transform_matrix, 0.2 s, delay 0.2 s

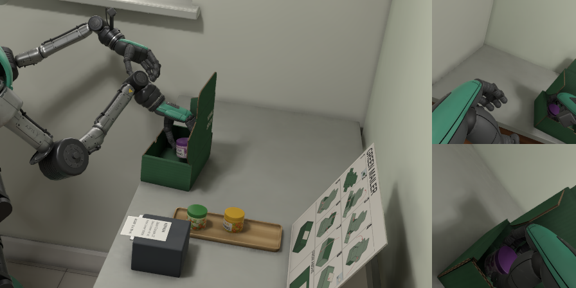R 630 -130 51, 16 -26 -95, 92 -32 24, 40, tips 15 21 124, 21 75 126, 4 77 125, -12 70 122, -28 72 109. L 589 137 155, -3 -83 -56, -100 3 1, 56, tips 15 -12 124, 21 -82 125, 4 -83 125, -13 -83 122, -28 -84 109. Base. Camera -79 -1797 975, 39 80 -45, 92 -38 11
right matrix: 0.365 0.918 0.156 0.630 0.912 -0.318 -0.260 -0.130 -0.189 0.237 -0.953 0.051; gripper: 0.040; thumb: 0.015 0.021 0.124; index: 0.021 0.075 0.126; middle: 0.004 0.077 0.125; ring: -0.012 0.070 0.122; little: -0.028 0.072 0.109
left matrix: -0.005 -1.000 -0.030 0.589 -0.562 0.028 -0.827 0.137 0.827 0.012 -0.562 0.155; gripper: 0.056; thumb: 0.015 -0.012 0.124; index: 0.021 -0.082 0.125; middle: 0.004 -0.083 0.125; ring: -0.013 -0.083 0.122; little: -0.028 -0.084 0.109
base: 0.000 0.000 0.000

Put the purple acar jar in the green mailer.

right matrix: 0.365 0.918 0.157 0.630 0.912 -0.318 -0.258 -0.130 -0.187 0.237 -0.953 0.039; gripper: 0.026; thumb: 0.015 0.022 0.124; index: 0.021 0.073 0.125; middle: 0.004 0.075 0.125
left matrix: -0.006 -1.000 -0.030 0.589 -0.562 0.028 -0.827 0.137 0.827 0.012 -0.562 0.155; thumb: 0.015 -0.011 0.124; index: 0.021 -0.083 0.126; middle: 0.004 -0.082 0.125; little: -0.028 -0.085 0.109
